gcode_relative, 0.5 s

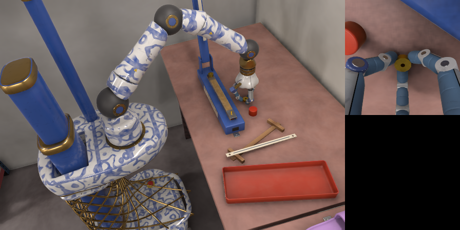R 591 18 795, 0 1 -100, 9 100 1, 19, tips 0 -17 146, 15 9 146, -15 9 146. Camera 130 -788 1662, 11 70 -71, 94 -30 -15

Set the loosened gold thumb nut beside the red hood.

G91 G1 X0.2 Y0.4 Z-0.6 A0.0 B0.0 C0.0 S22.3
M100 (thumb) 0.0 -11.4 4.2
M100 (index) 12.4 8.3 6.0
M100 (middle) -12.4 7.0 5.9
